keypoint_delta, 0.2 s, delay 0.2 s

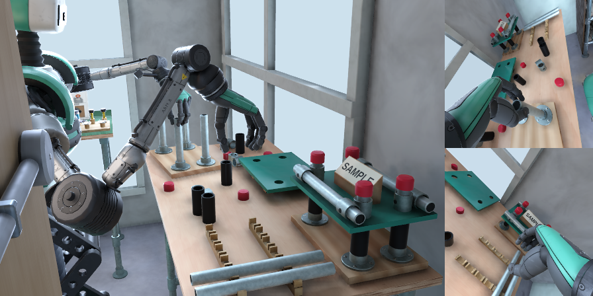R 25 284 877, 0 100 0, 90 0 44, 44, tips 15 18 125, 21 77 126, 3 76 126, -13 77 122, -28 79 109. L -170 372 1427, -2 100 0, -75 -1 66, 16, tips 21 -32 124, 23 -62 125, 6 -64 125, -10 -43 56, -22 -42 51. Base. Camera 566, -1 32 95, 100 3 0

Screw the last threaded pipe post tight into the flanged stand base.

R501500501495500498503500502t500500500i500501500r500500500l500500500 L503499502511501494487501513t493492497i500503499m500506498r500501500l500500500 B500500500
